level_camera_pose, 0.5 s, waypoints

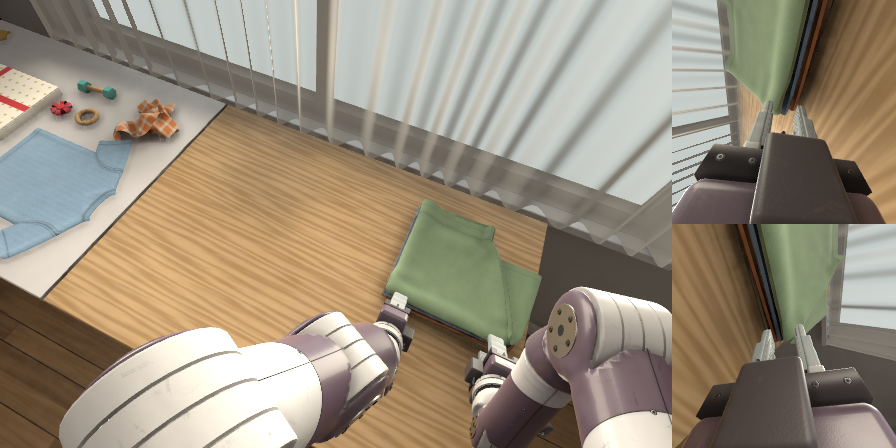R 341 762 216, 35 61 71, 27 -79 55, 32. L 162 763 301, 34 62 71, -26 79 -56, 32. Base. Camera 847, 4 83 55, 100 -5 0
R585690304535561571527421555032 L541691325534562571474579444032 B500500500

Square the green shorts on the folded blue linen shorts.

R585690303533564569528424558032 L540690324533565568472576441032
